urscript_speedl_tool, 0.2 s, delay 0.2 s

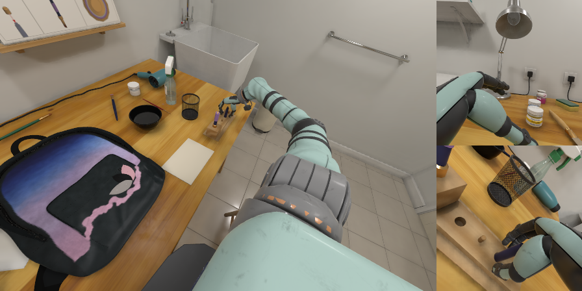R 130 497 631, 0 100 0, -90 0 44, 31, tips 13 18 104, 20 61 105, 5 61 105. L -457 413 -309, -30 43 85, 91 41 11, 81, tips 13 10 103, 18 -89 104, 3 -89 105. Base. Head -55 43. Camera 533, 14 76 64, 98 -18 0

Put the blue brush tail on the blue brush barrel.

speedl(in_tool([0.000, 0.000, 0.000, 0.00, 0.00, 0.00]), a=5) # right
rq_move(179) # right
set_thumb([-0.001, 0.019, 0.000]) # right
set_index([0.000, -0.017, 0.000]) # right
set_middle([0.000, -0.025, 0.000]) # right
speedl(in_tool([0.000, 0.000, 0.000, 0.00, 0.00, 0.00]), a=5) # left
rq_move(0) # left
set_thumb([0.000, 0.000, 0.000]) # left
set_index([0.000, 0.000, 0.000]) # left
set_middle([0.000, 0.000, 0.000]) # left
set_base([0.000, 0.000, 0.00])
set_head([0.00, 0.00])
